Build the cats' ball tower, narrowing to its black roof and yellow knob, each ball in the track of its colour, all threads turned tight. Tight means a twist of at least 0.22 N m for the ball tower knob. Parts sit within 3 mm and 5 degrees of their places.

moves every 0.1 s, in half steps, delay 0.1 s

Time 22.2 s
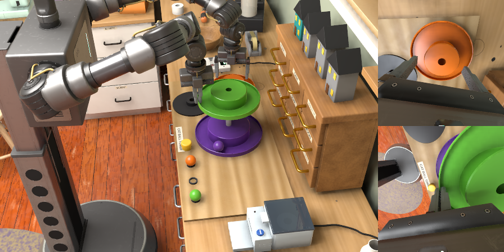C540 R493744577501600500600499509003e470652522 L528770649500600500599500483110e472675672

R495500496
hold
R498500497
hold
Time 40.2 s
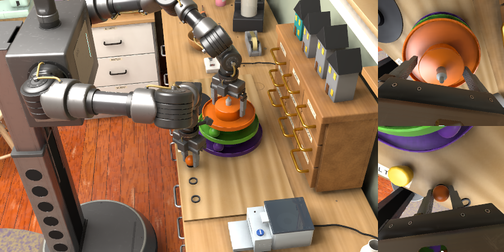C540 R484783541500600500576500435037e473681490 L520754580500600501577500436110e471663620

L478420522
R496500500 L472424532
R497490499 L463446547
R499476503 L453470562
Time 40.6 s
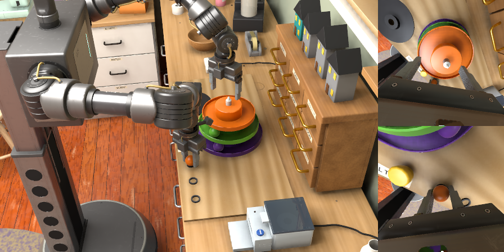C540 R484783541500600500576500435037e473681489 L516738586501600500577500436080e469651629

R507452512 L445496573
R519430524 L441514578
R534408538 L439536579
R545396550500500500500e501436553 L439554582
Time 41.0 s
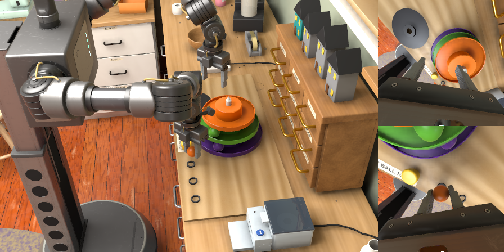C540 R489770545500600500576500435037e473672492 L505740601501600500577500436075e469648649

R554396561e500434567 L437570583
R561402566e499442582 L435580587
R560420567 L437582583
R555440563 L440584576500500500500
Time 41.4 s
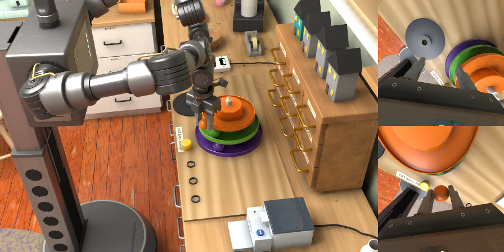C540 R501750558500600500576500435037e472659505 L493755618500600500577500436075e469655667

R542468549 L453576559
R531492533 L465564543
R515510514 L478544522
R504518502 L489528509
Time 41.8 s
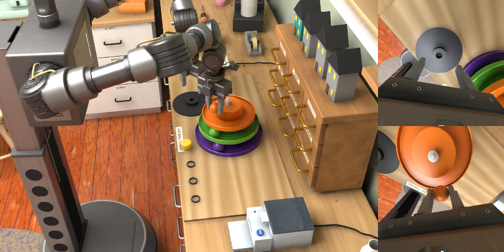C540 R508746566500600500576500435037e473658516 L487768628500600500577500436075e468664676

R496514498 L495512499
L496504498500500500500
hold
R495502499
